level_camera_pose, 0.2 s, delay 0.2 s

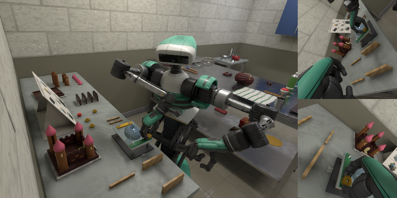R 44 569 712, -2 100 1, -89 -1 -45, 20, tips 12 31 123, 24 64 125, 7 69 126, -10 40 60, -21 40 54. L 197 471 441, -35 91 -23, 80 16 -57, 16, tips 17 -26 107, 17 -69 108, 6 -44 74, -10 -40 66, -21 -39 60. Base. Camera 658, 3 45 89, 100 -7 0
R511642428498600501411499455020t500500500i500500500m500500500r500500500l500500500 L549618360465591477580516443016t500500500i500500500m500500500r500500500l500500500 B500500500

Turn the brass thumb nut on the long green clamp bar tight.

R511642428499600500402499482003t510540479i497480492m498475488r500501497l500501497 Lt500501500l500500499
